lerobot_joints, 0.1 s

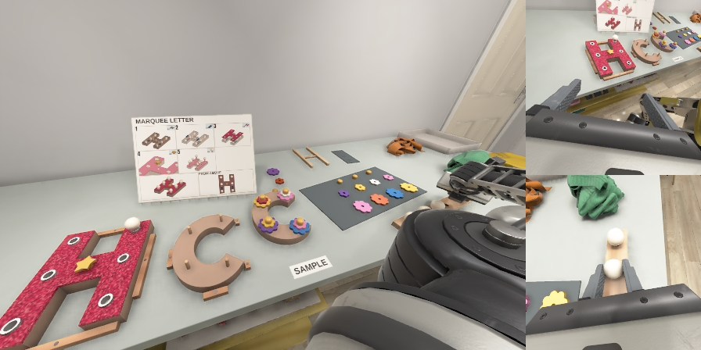R joints 87 128 -109 72 -134 40 74, -21 -868 39, -13 -77 -63, -99 17 0, 31. L joints 5 57 40 117 -67 97 -30, 348 326 221, 41 -72 -56, -87 -50 0, 110. Torso joints 290. Base. Head -44 32. Camera 104 -62 405, 61 -59 -52, -70 -72 0
{"right_j1.pos": 87.2, "right_j2.pos": 128.5, "right_j3.pos": -109.3, "right_j4.pos": 72.1, "right_j5.pos": -134.0, "right_j6.pos": 40.4, "right_j7.pos": 73.8, "right_grip.pos": 28, "left_j1.pos": 4.7, "left_j2.pos": 57.5, "left_j3.pos": 40.3, "left_j4.pos": 117.2, "left_j5.pos": -66.6, "left_j6.pos": 97.3, "left_j7.pos": -30.0, "left_grip.pos": 100, "t1.pos": 289.5, "forward.pos": 0.0, "left.pos": 0.0, "turn_left.pos": 0.0, "pan.pos": -44.1, "tilt.pos": 31.5}

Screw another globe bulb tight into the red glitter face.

{"right_j1.pos": 86.1, "right_j2.pos": 128.9, "right_j3.pos": -107.7, "right_j4.pos": 72.7, "right_j5.pos": -133.0, "right_j6.pos": 41.0, "right_j7.pos": 72.9, "right_grip.pos": 26, "left_j1.pos": 4.7, "left_j2.pos": 57.4, "left_j3.pos": 40.4, "left_j4.pos": 117.2, "left_j5.pos": -66.6, "left_j6.pos": 97.3, "left_j7.pos": -30.0, "left_grip.pos": 100, "t1.pos": 289.5, "forward.pos": 0.0, "left.pos": 0.0, "turn_left.pos": 0.0, "pan.pos": -44.2, "tilt.pos": 31.5}
